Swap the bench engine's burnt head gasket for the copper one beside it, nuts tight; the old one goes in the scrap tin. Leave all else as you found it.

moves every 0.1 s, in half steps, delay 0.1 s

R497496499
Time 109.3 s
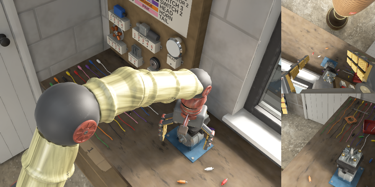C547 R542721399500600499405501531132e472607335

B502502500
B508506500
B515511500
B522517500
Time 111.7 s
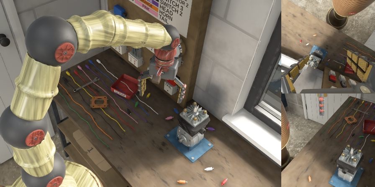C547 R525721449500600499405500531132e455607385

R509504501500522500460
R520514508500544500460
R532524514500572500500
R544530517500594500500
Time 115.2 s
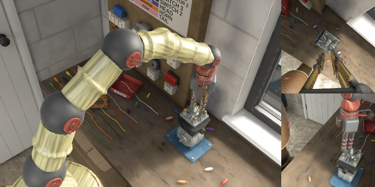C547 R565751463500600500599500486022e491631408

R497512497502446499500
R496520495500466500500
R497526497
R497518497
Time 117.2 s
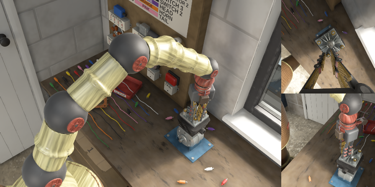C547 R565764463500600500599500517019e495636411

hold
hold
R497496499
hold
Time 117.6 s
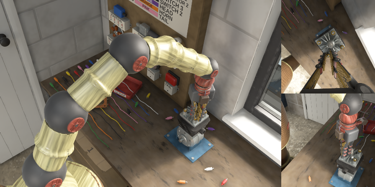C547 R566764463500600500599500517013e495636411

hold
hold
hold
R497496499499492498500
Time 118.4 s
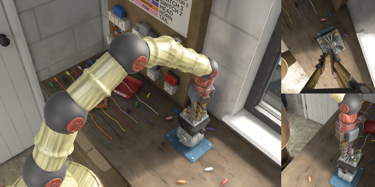C547 R565764463500600501594499533012e495636411

R495496498499442498500
R495496498500460500500
hold
hold
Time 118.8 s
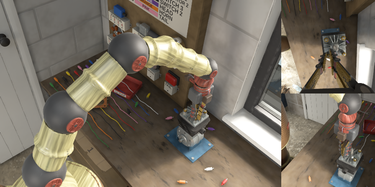C547 R565764463500600500579499561012e495635410

hold
R495496498499456498500
R494496496499410498500
R494496494499394498500
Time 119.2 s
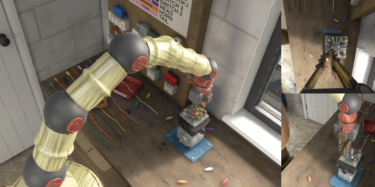C547 R565764462501600500555499584012e494635410

R496496493500394500500
R496496493500394500500
R497496492499394498500
R497496492499394498500
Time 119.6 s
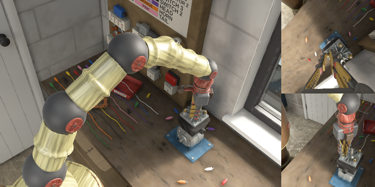C547 R565764461501600501488499599012e494635410

R499496492497392499500
R499496492497392499500
R500496494497394499500
R502496493499394498500
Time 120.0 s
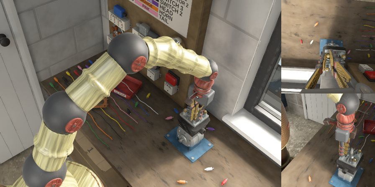C547 R565764461500600501420500560012e494635409

R502496493499392498500
R502496495499392498500
R502496495497394499500
R503496497499394496500
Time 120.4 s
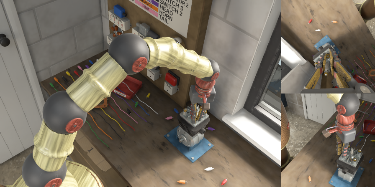C547 R566764460500600501401500483012e495635409

R501496497499392496500
R502496499499392496500
R502496499499394498500
R500496500499394498500
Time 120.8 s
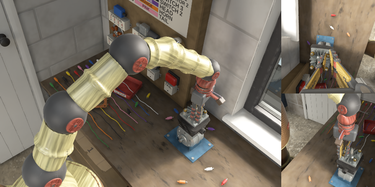C547 R567764461500600501444501417012e495636409

R500496500499392498500
R498496501499392498500
R498496501499400498510
R497496499499436498508
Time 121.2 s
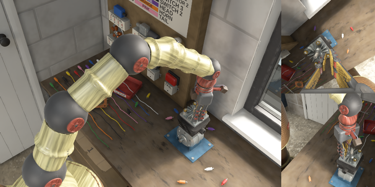C547 R567764462500600500521500402012e496636410

R499496498501474497500
R499496496501496497500
R499496496499512498500
R493496498500552500500
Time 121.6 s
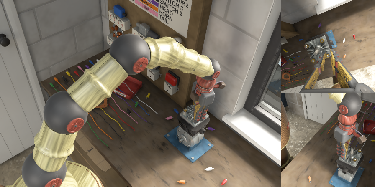C547 R567764461500600501539500408020e496636410

R489496498500594500500
R490496497500612500500
R495494498501614502500
R497496497501616502500
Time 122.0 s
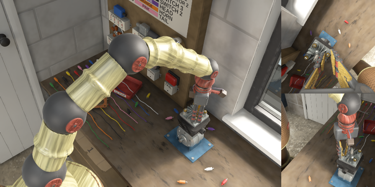C547 R566764461501600500472500404020e495636410

R499496498500616500500
R497496499500614500500
R496496499501614502500
R495496498501616502500
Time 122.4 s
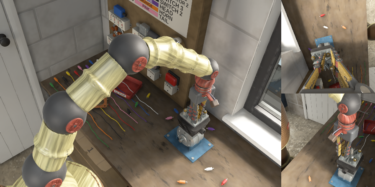C547 R566764461501600500409501460020e495636410

R497496497500616500500
R499496498500616500500
R497496499501616502500
R497496499501616502500
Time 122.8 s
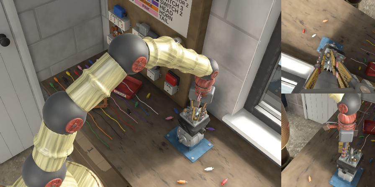C547 R566764461501600500411501545020e495636410

R497496499500614500500
R497496499500614500500
R497496499503616501500
R497496497503616501500
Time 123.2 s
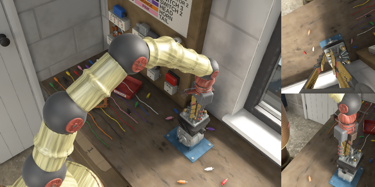C547 R566764462500600500476500597020e495636410

R497496497500616500500
R497496499500614500500
R496496499501614502500
R497496499501616502500
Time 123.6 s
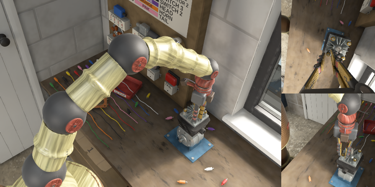C547 R566764461501600500559499581020e495636410

R497496499500616500487
R497496499500614500500
R497496497500606500500
R497496497500568500500
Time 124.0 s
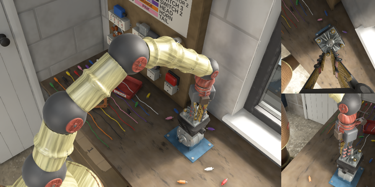C547 R566764461500600500600500507018e495636410

hold
R497496499502504499500
hold
hold
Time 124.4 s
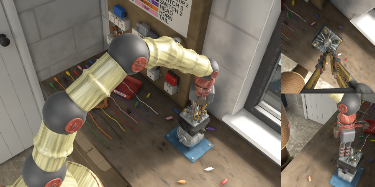C547 R566764461500600500599500487012e495636410

hold
R497496499499450498500
R497496499499402498500
R497496499499386498500
R497496499500386500500
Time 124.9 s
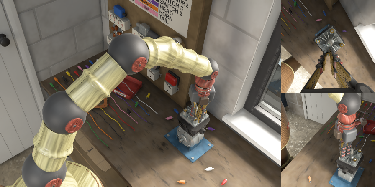C547 R566764461501600500597499523012e495636410

R497496499500386500500
R496496499499384498500
R495496498499384498500
R495496498500384500500
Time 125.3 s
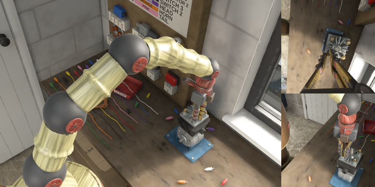C547 R566764461501600500545500589012e495636410

R495496498500386500500
R495496498499386498500
R494496496499384498500
R496496495498384501500
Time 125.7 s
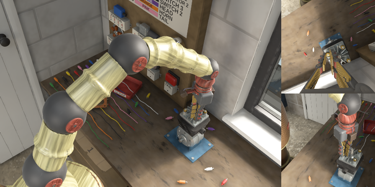C547 R566764462501600501451500587012e494635409

R496496495498384501500
R496496495497384499500
R496496495499386498500
R496496495499386498500
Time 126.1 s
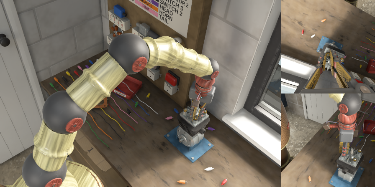C547 R566763462500600501404500529012e495636410

R498496494499384498500
R498496494497384499500
R498496494499386496500
R498496494499386496500
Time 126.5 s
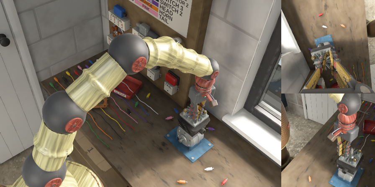C547 R566763462500600501416500445012e495636410

R500496494499384498500
R501496496499384498500
R501496496499384498500
R501496496499392496510
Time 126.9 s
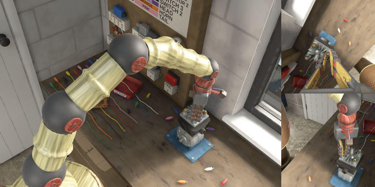C547 R565763462500600501488501401012e495636409

R501496496499432496508
R501496497499474498500
hold
R499496498500510500500
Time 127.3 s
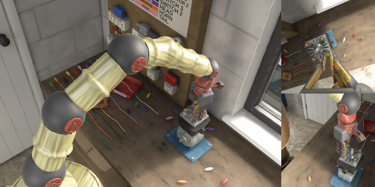C547 R566763461500600500540500408014e495636410

R495496498500552500500
R496496499500594500500
R496496499500612500500
R497496499500616500500
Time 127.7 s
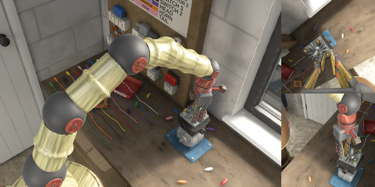C547 R566763461500600500504500400020e495636409

R497496499500616500500
R497496499501614502500
R497496499501614502500
R499496496500616500500
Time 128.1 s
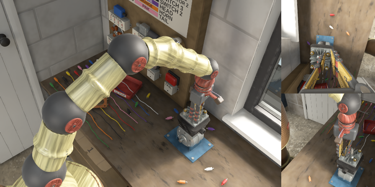C547 R566763462500600500426500432020e495636410

R497496497500616500500
R496496499501616502500
R497496499501616502500
R499496498500616500500
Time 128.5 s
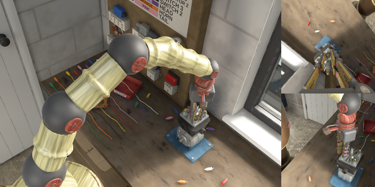C547 R566763461500600500401500513020e495636410

R497496499500614500500
R496496499501614502500
R497496497501616502500
R497496497500616500500
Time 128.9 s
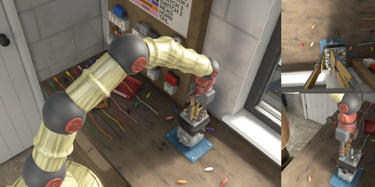C547 R566763462500600500446500584020e495636410

R497496499500614500500
R497496499500614500500
R497496499502616499500
R497496499502616499500
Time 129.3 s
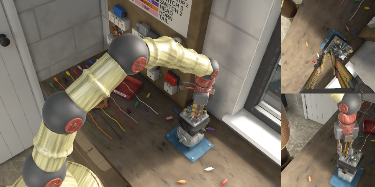C547 R566763461501600500540500592020e495636410

R497496497501616502500
R497496499501616502487
R497498499500614500500
R496496499500606500500
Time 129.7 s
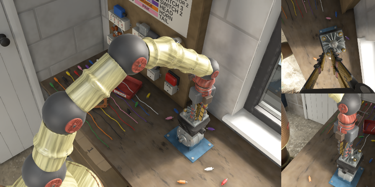C547 R566763461500600500593500538020e495636410

R495496498500568500500
hold
hold
hold
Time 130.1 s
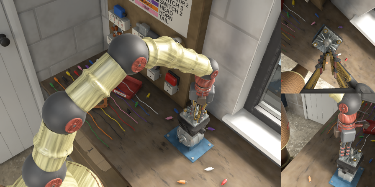C547 R566763461501600500599499487013e495636410

hold
hold
R497496499500452500500
R497496499500404500500
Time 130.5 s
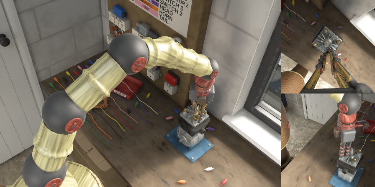C547 R566763461500600500600500492012e495636410

R497496499500386500500
R497496499501386497500
R497496497501384497500
R497496497499384498500
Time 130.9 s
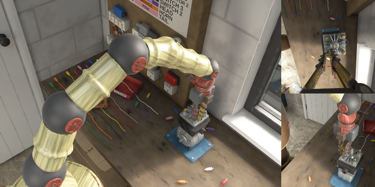C547 R566763461501600500572499570012e495636410

R497496497498386501500
R497496497498386501500
R497496497499384498500
R497496497499384498500
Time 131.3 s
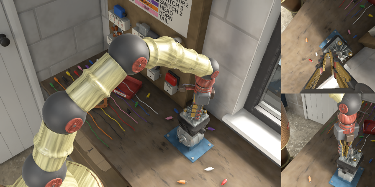C547 R566763462501600500482500598012e495636409

R497496497499384498500
R497496497499384498500
R496496495497384499500
R496496495497386499500
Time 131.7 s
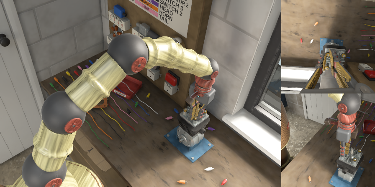C547 R566763462501600501419500558012e494636409

R496496495497386499500
R496496495499384498500
R498496494499384498500
R498496494499384498500
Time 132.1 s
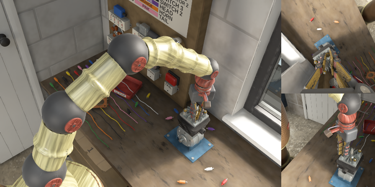C547 R566763462500600501403501475012e494636409

R498496494497384499500
R499496496497386497500
R499496496499386496500
R499496496499384498500
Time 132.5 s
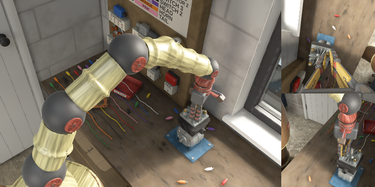C547 R566763462500600500456500410012e495636410

R499496496499384498500
R499496496499392498510
R499496496499430498508
R499496496499472498500
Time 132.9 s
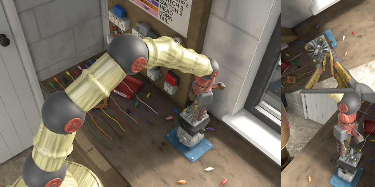C547 R566763462500600500535500406012e495636409

R499496496500496500500
R499496496500512500500
R499496498500554500500
R497496499500594500500
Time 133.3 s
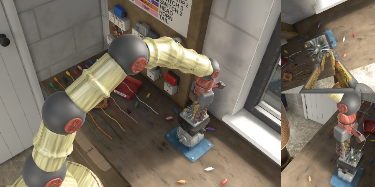C547 R566763461500600500532500405020e495636409

R496496499500612500500
R496496499500614500500
R497496499500614500500
R497496499500616500500
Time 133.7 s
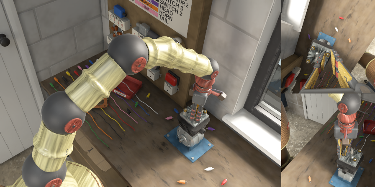C547 R566763461500600500452500412020e494636409

R497496499501616502500
R497496499501616502500
R497496499500616500500
R497496499500614500500
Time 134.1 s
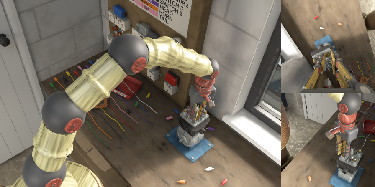C547 R566763461500600500402500481020e495636409

R497496497501614502500
R497496497501616502500
R497496499500616500500
R497496499500616500500
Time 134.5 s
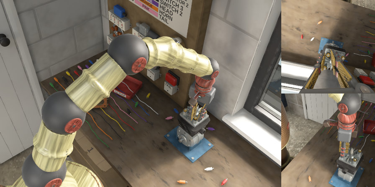C547 R566763461500600500422500563020e495636409

R497496499501616502500
R497496499501614502500
R497496499500614500500
R497496497500616500500
